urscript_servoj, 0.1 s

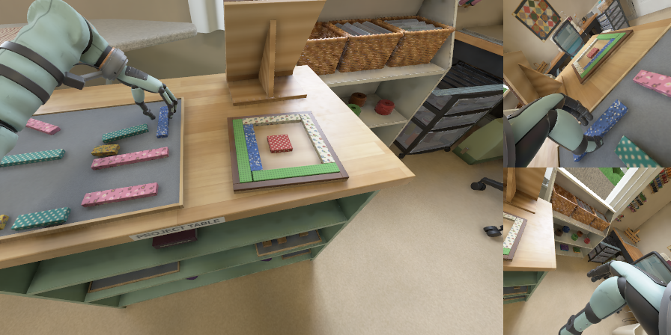R joints 152 114 -70 133 -138 150 -158, 405 -334 984, -1 10 -99, 82 -56 -7, 81, tips 13 -10 103, 18 89 104, 3 90 105. L joints 104 53 -45 48 138 -107 -25, 732 226 812, 0 0 -100, -22 98 0, 29, tips 13 -19 104, 18 -60 105, 4 -60 106. Torso joints 36. Base. Camera 325 -1 1092, 64 0 -77, 0 -100 0
servoj([2.6572, 1.9965, -1.2174, 2.3233, -2.4028, 2.6237, -2.7585]) # right
rq_move(0) # right
set_thumb([0.013, -0.010, 0.103]) # right
set_index([0.018, 0.089, 0.104]) # right
set_middle([0.003, 0.090, 0.105]) # right
servoj([1.8133, 0.9334, -0.7841, 0.8308, 2.4079, -1.8638, -0.4432]) # left
rq_move(165) # left
set_thumb([0.013, -0.019, 0.104]) # left
set_index([0.018, -0.060, 0.105]) # left
set_middle([0.004, -0.060, 0.106]) # left
set_torso([0.036])
set_base([0.000, 0.000, 0.0000])

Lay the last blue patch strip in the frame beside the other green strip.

servoj([2.6575, 1.9966, -1.2168, 2.3233, -2.4034, 2.6247, -2.7592]) # right
servoj([1.7916, 0.9353, -0.7816, 0.8467, 2.3958, -1.8417, -0.4559]) # left
rq_move(180) # left
set_thumb([0.013, -0.022, 0.104]) # left
set_index([0.018, -0.056, 0.105]) # left
set_middle([0.004, -0.056, 0.106]) # left
set_base([0.000, 0.000, 0.0003])
